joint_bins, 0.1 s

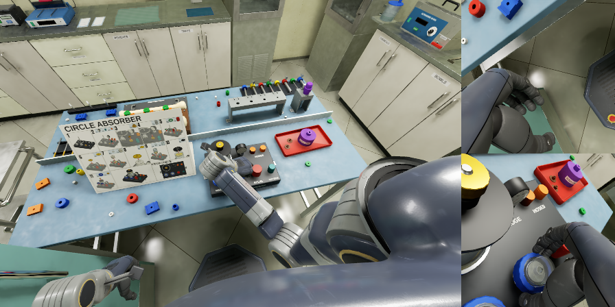R joints -35 9 7 91 -39 -103 91, 412 -159 73, 0 0 -100, 31 -95 0, 56, tips 14 11 124, 24 82 125, 6 82 126, -10 42 56, -22 42 51. L joints -26 -51 27 133 19 -76 7, 158 253 93, -47 0 -88, -88 0 47, 40, tips 15 -19 124, 21 -75 125, 4 -74 126, -12 -75 122, -27 -77 109. Torso joints 739. Base. Head -18 56. Camera 99 -21 738, 53 -17 -83, -31 -95 0

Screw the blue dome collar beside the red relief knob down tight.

132 114 129 142 137 154 91 154 128 128 128 128 128 128 128 128 128 128 128 128 128 128 128 128 128 128 128 128 128 128 107 128 128 128 128 128 128 128 128 128 128 128 128 128 128 128 128 128 128 128 128 128
